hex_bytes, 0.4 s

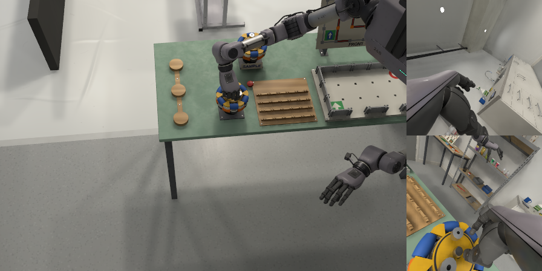R 150 1602 1168, 0 100 0, 36 0 -93, 18, tips 16 22 125, 22 68 125, 5 44 74, -11 40 66, -27 37 59. L 479 1461 610, -44 65 -62, 64 71 29, 96, tips 15 12 123, 26 -105 124, 5 -106 125, -16 -106 122, -40 -102 103. Base. Camera 2556, 1 86 51, 100 -1 0

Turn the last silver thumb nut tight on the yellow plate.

72670D7FC800800800D817F47ED801800800800800800800800800800800800800800800800800800800000800800800800800800800800800800800800800800800800800800
